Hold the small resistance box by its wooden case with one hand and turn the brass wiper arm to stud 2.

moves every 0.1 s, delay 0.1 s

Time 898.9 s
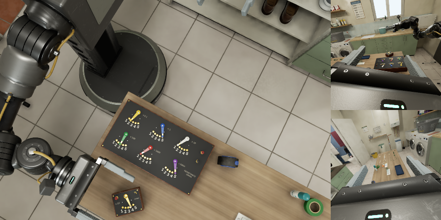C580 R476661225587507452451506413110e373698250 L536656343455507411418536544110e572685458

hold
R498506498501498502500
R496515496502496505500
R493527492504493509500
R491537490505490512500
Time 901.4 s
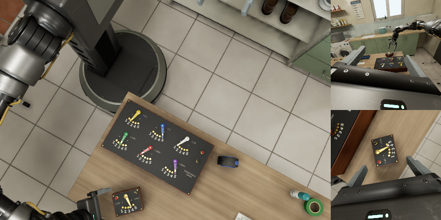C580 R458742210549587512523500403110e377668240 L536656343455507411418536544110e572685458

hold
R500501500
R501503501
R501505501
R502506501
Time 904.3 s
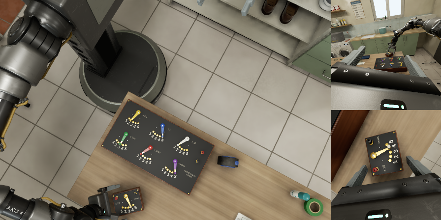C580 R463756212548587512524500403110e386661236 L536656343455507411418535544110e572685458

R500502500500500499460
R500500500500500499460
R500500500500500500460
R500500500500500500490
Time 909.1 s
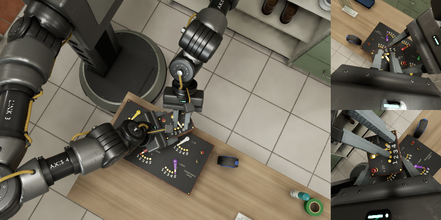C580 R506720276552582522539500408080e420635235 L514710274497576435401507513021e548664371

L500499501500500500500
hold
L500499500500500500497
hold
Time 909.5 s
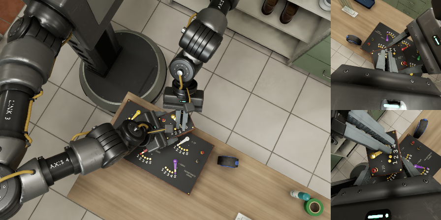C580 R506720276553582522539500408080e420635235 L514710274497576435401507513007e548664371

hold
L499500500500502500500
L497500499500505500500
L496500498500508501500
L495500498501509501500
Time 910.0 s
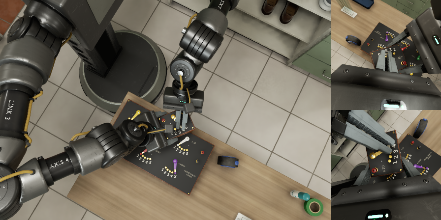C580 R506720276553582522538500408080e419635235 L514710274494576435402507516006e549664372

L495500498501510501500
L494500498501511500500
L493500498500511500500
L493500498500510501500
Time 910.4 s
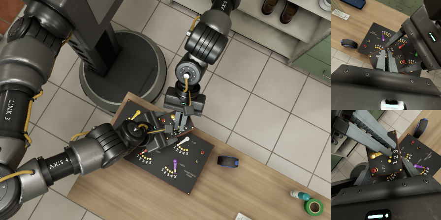C580 R506720276552582522539500408080e419635235 L512710273485576437405506529006e549664371

L493500498500509501500
L494500499500508501500
L495500499500507500506
L496500500500505501500
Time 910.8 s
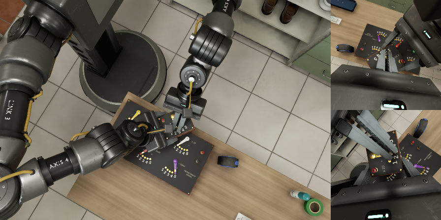C580 R506720276552582522539500408080e419635235 L510710273478577440409505540006e548664371

L497500500500504500500
L497500500500502500515
hold
hold
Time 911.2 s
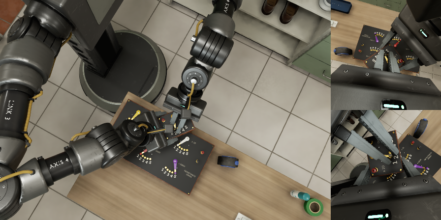C580 R506720276552582522539500408080e420635235 L509710273475577441410505544021e548664371

hold
L501499501
L502494504
L503488507
L504481511
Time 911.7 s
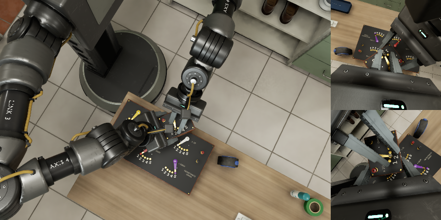C580 R506720276552582522539500408080e420635235 L509709273475577441410505544021e549663371

L504479512
L505480511
L503485509
L502491505
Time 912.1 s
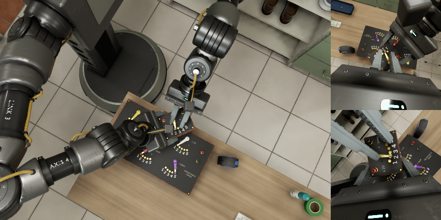C580 R506720276552582522539500408080e420635235 L511702277475576440410505544021e551658374

hold
hold
hold
R493498491 L503495509
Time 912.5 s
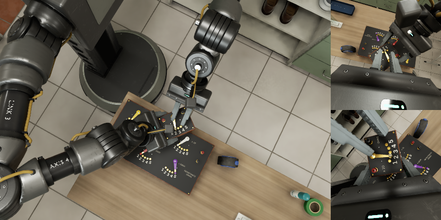C580 R506720276552582522539500408080e420635235 L511701278475577441410505544021e551658375

R486498479500501500500 L507490519500500500518
R478497466500502500500 L512484530
R473496458499503501500 L513481536500500500535
R469495453499503501500 L514479538
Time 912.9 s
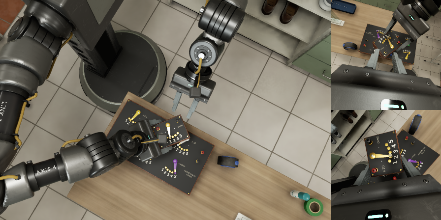C580 R499719265553582521537500407080e406639234 L515696287476576440410505544051e557656382

R467496450499503501500 L514480537501500501523
R467498449499503501500 L511485529
R467500448499503502500 L509489521501501500521
R467503448499503502500 L504494512e506493512
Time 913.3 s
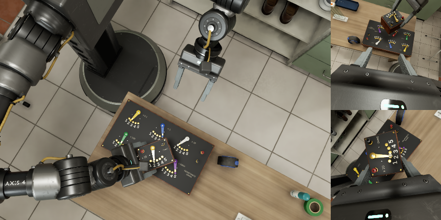C580 R486718247552583518534500406080e389650236 L520690298475577441410505544089e563653391

R467506449500503502500 L502497505500500500522
R468511450500503501500
R469516451499503502500
R471526454499504502500
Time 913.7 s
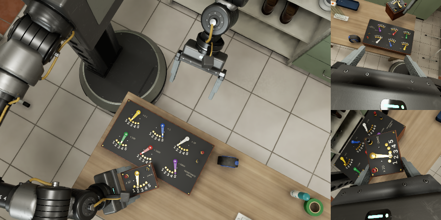C580 R474722228551584517530500405080e381662238 L520689299475577441410505544110e564652393

R473534459499504502500
R478543466499503502500
R482549473498503502500
R488550481498503501500
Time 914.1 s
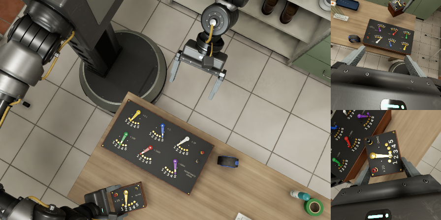C580 R465737215550586514526500404080e380665239 L520689299475577441410505544110e564652393

R492548489499503501500e511490495
R496539494e515488493
R498529497
R500520499
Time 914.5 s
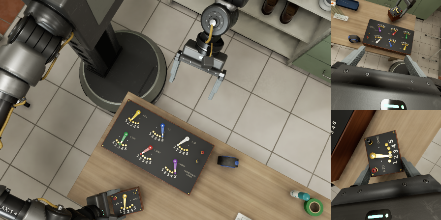C580 R463753212549586512524500403080e384661237 L520689299475577441410505544110e564652393

R500513500 L500500501
R500507500
hold
hold
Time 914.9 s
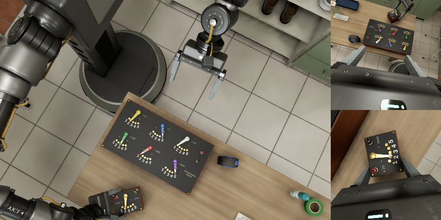C580 R463756211549586512524500403080e387660236 L520689300475577441410505544110e564652393

hold
R500500501500500500530
hold
hold
hold
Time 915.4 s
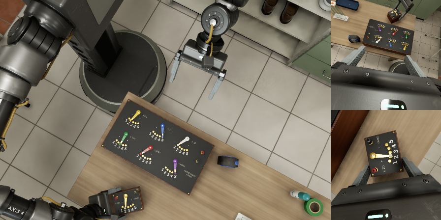C580 R463756212549586512524500403101e387660236 L520689299475577441410505544110e564652393

R500500500
hold
R500499500
R498492499
R496483499
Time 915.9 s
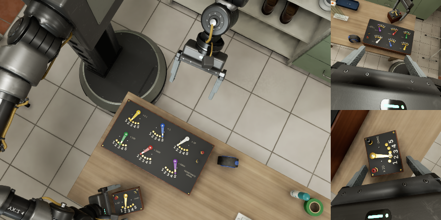C580 R463756211549586512524500403110e386661236 L520689299475577441410505544110e564652393

R494474499
R493468499
R489462497
R486457496
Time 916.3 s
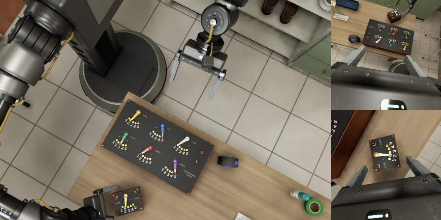C580 R460744211549586512524499403110e378668240 L520689300475577441410505544110e564652393

R483459496e489516507
R483463497e493506504
R485470497e495499503
R489478498e497495501
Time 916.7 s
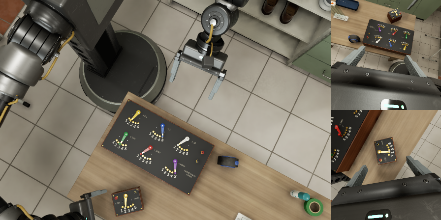C580 R454730209550586511524499403110e375673242 L520689300475577441410505544110e564652393

R495488498
R498495499
hold
hold
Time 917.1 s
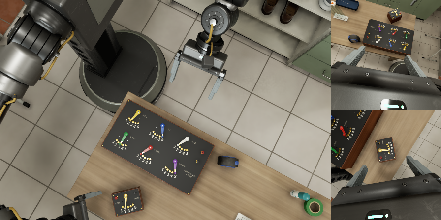C580 R453727209549586512524500403110e374672242 L520689299475577441410505544110e564652393

hold
hold
hold
hold
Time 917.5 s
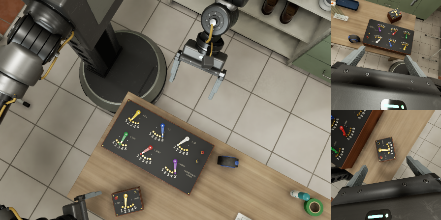C580 R453727209549586512524500403110e374672242 L520689300475577441410505544110e564652393

hold
hold
hold
hold
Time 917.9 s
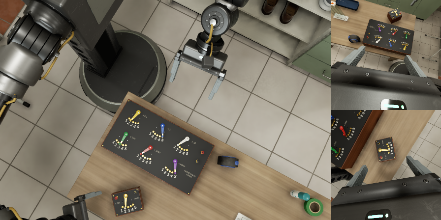C580 R453727209549586512524500403110e374672242 L520689299475577441410505544110e564652393

done
